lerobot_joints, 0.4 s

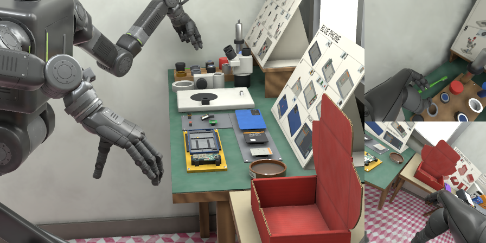R joints 41 110 -43 134 -112 42 -133, 374 -390 869, 0 0 -100, 100 0 0, 96, tips 15 -12 123, 21 106 124, 4 106 125, -13 107 122, -28 104 102. L joints 22 49 50 84 21 -96 46, 360 734 858, 37 -20 -91, -7 -98 19, 22, tips 15 -29 124, 23 -65 126, 6 -66 125, -10 -40 66, -21 -39 59. Torso joints 193. Base. Camera 649 -1332 1329, -16 92 -35, 99 15 -5
{"right_j1.pos": 40.5, "right_j2.pos": 109.7, "right_j3.pos": -43.0, "right_j4.pos": 134.1, "right_j5.pos": -111.8, "right_j6.pos": 42.4, "right_j7.pos": -133.4, "right_grip.pos": 100, "right_thumb_x.pos": 15.0, "right_thumb_y.pos": -12.0, "right_thumb_z.pos": 123.1, "right_index_x.pos": 21.1, "right_index_y.pos": 105.6, "right_index_z.pos": 124.2, "right_middle_x.pos": 4.0, "right_middle_y.pos": 106.3, "right_middle_z.pos": 125.3, "right_ring_x.pos": -12.5, "right_ring_y.pos": 106.7, "right_ring_z.pos": 121.6, "right_little_x.pos": -28.1, "right_little_y.pos": 104.4, "right_little_z.pos": 102.2, "left_j1.pos": 22.0, "left_j2.pos": 49.0, "left_j3.pos": 49.8, "left_j4.pos": 83.6, "left_j5.pos": 20.9, "left_j6.pos": -96.5, "left_j7.pos": 45.7, "left_grip.pos": 23, "left_thumb_x.pos": 14.9, "left_thumb_y.pos": -28.9, "left_thumb_z.pos": 124.2, "left_index_x.pos": 23.4, "left_index_y.pos": -65.3, "left_index_z.pos": 125.7, "left_middle_x.pos": 5.8, "left_middle_y.pos": -65.8, "left_middle_z.pos": 125.2, "left_ring_x.pos": -9.7, "left_ring_y.pos": -40.4, "left_ring_z.pos": 65.8, "left_little_x.pos": -21.4, "left_little_y.pos": -39.2, "left_little_z.pos": 59.3, "t1.pos": 193.4, "forward.pos": 0.0, "left.pos": 0.0, "turn_left.pos": 0.0}

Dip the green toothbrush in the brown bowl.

{"right_j1.pos": 40.5, "right_j2.pos": 109.7, "right_j3.pos": -43.1, "right_j4.pos": 134.1, "right_j5.pos": -111.9, "right_j6.pos": 42.4, "right_j7.pos": -133.4, "right_grip.pos": 100, "right_thumb_x.pos": 14.9, "right_thumb_y.pos": -12.0, "right_thumb_z.pos": 123.1, "right_index_x.pos": 21.1, "right_index_y.pos": 105.6, "right_index_z.pos": 124.3, "right_middle_x.pos": 3.9, "right_middle_y.pos": 106.3, "right_middle_z.pos": 125.3, "right_ring_x.pos": -12.6, "right_ring_y.pos": 106.7, "right_ring_z.pos": 121.6, "right_little_x.pos": -28.2, "right_little_y.pos": 104.3, "right_little_z.pos": 102.2, "left_j1.pos": 28.4, "left_j2.pos": 50.2, "left_j3.pos": 41.6, "left_j4.pos": 72.5, "left_j5.pos": 19.4, "left_j6.pos": -88.4, "left_j7.pos": 46.5, "left_grip.pos": 23, "left_thumb_x.pos": 14.8, "left_thumb_y.pos": -28.6, "left_thumb_z.pos": 124.3, "left_index_x.pos": 23.4, "left_index_y.pos": -65.4, "left_index_z.pos": 125.8, "left_middle_x.pos": 5.8, "left_middle_y.pos": -65.9, "left_middle_z.pos": 125.2, "left_ring_x.pos": -9.8, "left_ring_y.pos": -40.4, "left_ring_z.pos": 65.8, "left_little_x.pos": -21.2, "left_little_y.pos": -39.2, "left_little_z.pos": 59.5, "t1.pos": 193.3, "forward.pos": 0.0, "left.pos": 0.1, "turn_left.pos": 0.0}
